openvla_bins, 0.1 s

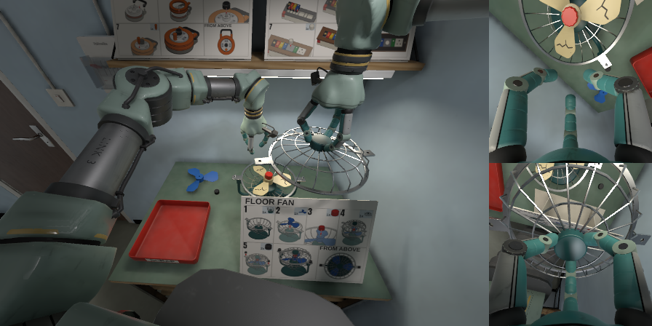R 188 -58 398, 1 75 66, 95 19 -23, 41, tips 0 -28 146, 25 15 145, -25 15 146. L 38 -69 659, 5 62 78, -25 77 -59, 44, tips 0 30 147, 26 -15 146, -26 -15 147. Base. Head 13 41. Camera 1541, 0 -75 -66

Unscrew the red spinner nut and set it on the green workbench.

129 129 126 128 127 128 46 128 128 128 128 128 128 128 128 128 138 140 131 121 126 130 79 128 128 128 128 128 128 128 128 128 128 128 128 128 128
